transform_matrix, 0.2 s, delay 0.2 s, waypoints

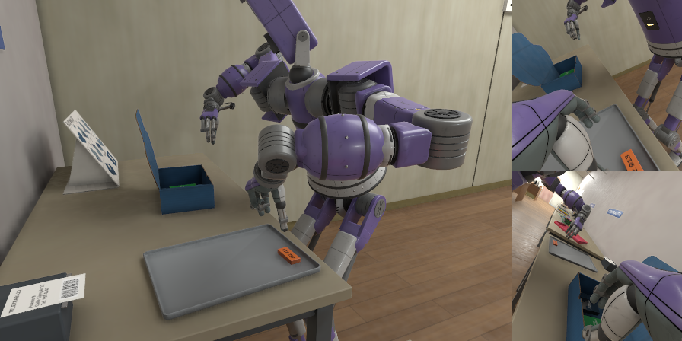R 197 -382 972, 22 26 -94, 60 72 35, 34, tips 15 22 124, 23 71 125, 6 71 125, -10 40 66. L 379 208 909, -21 1 -98, 18 98 -3, 76, tips 15 -1 124, 24 -92 125, 7 -92 125, -10 -40 66. Base. Camera 832 754 1230, -57 -77 -29, -80 60 -1
right matrix: -0.765 0.604 0.223 0.197 0.644 0.718 0.265 -0.382 0.000 0.346 -0.938 0.972; gripper: 0.034; thumb: 0.015 0.022 0.124; index: 0.023 0.071 0.125; middle: 0.006 0.071 0.125; ring: -0.010 0.040 0.066
left matrix: -0.961 0.181 -0.207 0.379 0.183 0.983 0.009 0.208 0.205 -0.029 -0.978 0.909; gripper: 0.076; thumb: 0.015 -0.001 0.124; index: 0.024 -0.092 0.125; middle: 0.007 -0.092 0.125; ring: -0.010 -0.040 0.066
base: 0.000 0.000 0.000

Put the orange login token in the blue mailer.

right matrix: -0.765 0.604 0.224 0.197 0.644 0.717 0.266 -0.381 0.000 0.348 -0.938 0.973; gripper: 0.033; middle: 0.006 0.070 0.125
left matrix: -0.960 0.181 -0.212 0.380 0.182 0.983 0.015 0.222 0.211 -0.024 -0.977 0.909
